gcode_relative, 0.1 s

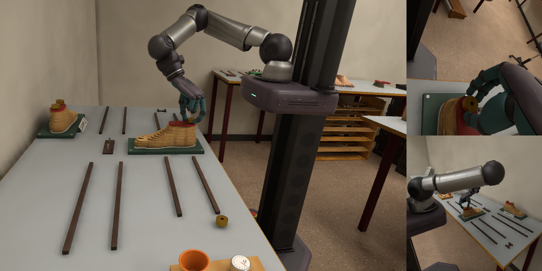R 371 99 104, 1 0 -100, -85 53 0, 23, tips 12 28 124, 24 68 125, 5 64 125, -10 43 56, -22 42 51. Base. Camera 561 948 378, -25 -90 -35, -97 23 10

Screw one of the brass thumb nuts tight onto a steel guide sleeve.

G91 G1 X0.0 Y0.0 Z0.0 A0.1 B-0.2 C10.9 S35.2
M100 (index) -0.1 -1.6 -0.1
M100 (ring) 0.5 -1.1 1.7
M100 (little) 0.5 -0.6 2.1
